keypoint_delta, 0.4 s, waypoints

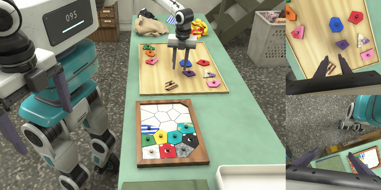R -229 377 347, 0 100 0, 46 0 89, 128. L 173 608 954, 0 100 4, 98 0 -17, 42. Base. Camera 687, -1 64 77, 100 2 0

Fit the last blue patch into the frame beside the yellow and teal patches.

R500500500500500500500500500 L554509628498501482504502502 B500500500
